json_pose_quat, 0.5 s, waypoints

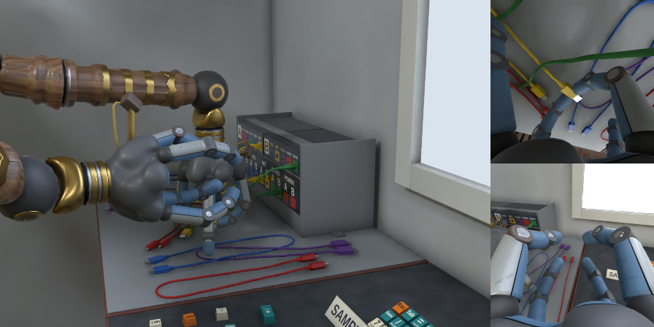R 640 -302 1011, 96 25 -8, 12 -70 -70, 55, tips 0 -37 178, 37 0 179, 0 37 178, -37 0 179. L 679 -59 832, 0 0 -100, 95 -30 0, 9, tips 0 14 161, 128 0 171, 0 -15 161, -126 0 172. Base. Camera 460 -1056 1209, 27 93 -23, 96 -29 -3
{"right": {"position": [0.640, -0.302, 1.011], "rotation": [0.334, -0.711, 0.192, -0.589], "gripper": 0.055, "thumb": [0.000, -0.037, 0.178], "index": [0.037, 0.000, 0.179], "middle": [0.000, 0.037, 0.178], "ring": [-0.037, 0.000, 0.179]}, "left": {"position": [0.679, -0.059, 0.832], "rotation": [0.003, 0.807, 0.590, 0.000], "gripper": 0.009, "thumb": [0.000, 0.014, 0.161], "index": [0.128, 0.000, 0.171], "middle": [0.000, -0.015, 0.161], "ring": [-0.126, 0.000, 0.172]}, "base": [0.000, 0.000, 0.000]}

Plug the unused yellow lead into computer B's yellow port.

{"right": {"thumb": [0.000, -0.037, 0.179], "ring": [-0.037, 0.000, 0.178]}, "left": {"position": [0.637, -0.091, 0.883], "rotation": [0.001, 0.942, 0.335, -0.003], "gripper": 0.000, "thumb": [0.000, -0.001, 0.149], "index": [0.122, 0.000, 0.174], "middle": [0.000, 0.009, 0.142], "ring": [-0.119, 0.000, 0.176]}}
